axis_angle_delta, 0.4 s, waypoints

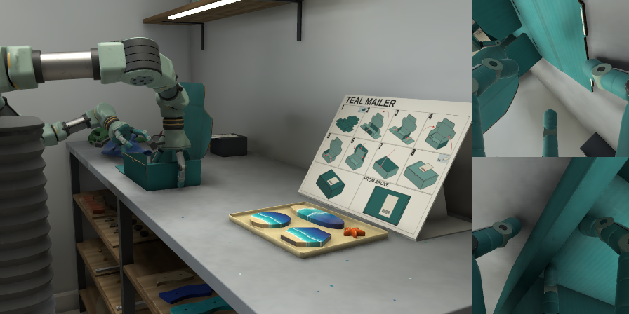R 553 -88 18, 0 -2 -100, 1 100 -2, 71, tips 0 -43 146, 37 21 146, -38 23 147. L 549 283 55, 31 -83 -47, -16 44 -88, 77, tips 0 47 146, 40 -23 146, -40 -23 147. Base. Camera 83 -1383 330, 45 88 -18, 89 -46 0

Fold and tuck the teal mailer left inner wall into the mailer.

right position: -0.1 0.1 -1.0; rotation: -0.97 -0.18 -0.14 0.7; gripper: 8.5; thumb: 0.0 0.0 0.0; index: 1.0 1.1 0.2; middle: -0.6 0.2 0.1
left position: 0.1 -1.2 -0.5; rotation: 0.00 0.69 0.72 0.1; gripper: 7.8; thumb: 0.0 0.0 0.0; index: -0.1 0.0 0.0; middle: 0.0 0.0 0.0
base: 0.0 0.0 0.0
